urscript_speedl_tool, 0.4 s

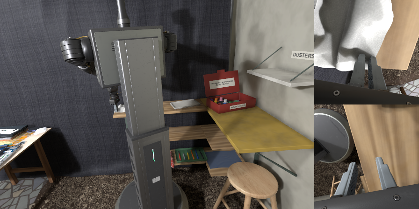R -164 387 1293, 0 100 0, 0 0 100, 34. L -409 534 1334, 0 100 0, -14 0 -99, 8. Base. Camera 548, -3 36 93, 100 8 0

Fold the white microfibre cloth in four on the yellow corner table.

speedl(in_tool([0.000, 0.000, 0.000, 0.00, 0.00, 0.00]), a=5) # right
rq_move(175) # right
speedl(in_tool([0.016, 0.002, 0.001, 0.00, 0.00, 0.00]), a=5) # left
rq_move(234) # left
set_base([0.000, 0.000, 0.000])
